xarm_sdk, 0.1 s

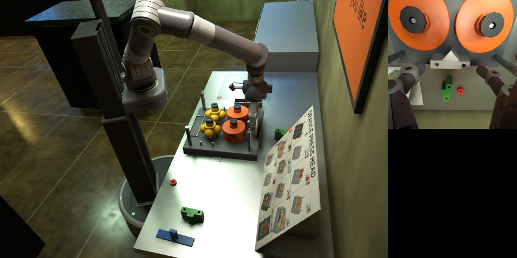R 523 -268 124, -1 4 -100, 38 92 3, 99, tips 0 -65 176, 30 122 159, 0 58 178, -30 122 159. Base. Camera 252 -1197 863, 1 78 -63, 98 -12 -14
arm.set_servo_cartesian([523.4, -268.3, 124.2, 178.4, -1.6, 157.7])
arm.set_gripper_position(555)
arm.move_thumb(0.0, -64.7, 176.2)
arm.move_index(30.3, 121.7, 159.5)
arm.move_middle(0.0, 58.0, 178.2)
arm.move_ring(-30.3, 121.7, 159.3)
base.move(0.0, 0.0, 0.0)

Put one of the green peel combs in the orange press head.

arm.set_servo_cartesian([523.5, -268.4, 124.0, 178.4, -1.7, 157.7])
arm.set_gripper_position(568)
arm.move_thumb(0.0, -61.7, 176.2)
arm.move_index(30.3, 124.4, 157.0)
arm.move_middle(0.0, 59.8, 178.2)
arm.move_ring(-30.3, 124.5, 157.2)
base.move(-0.1, 0.0, 0.0)
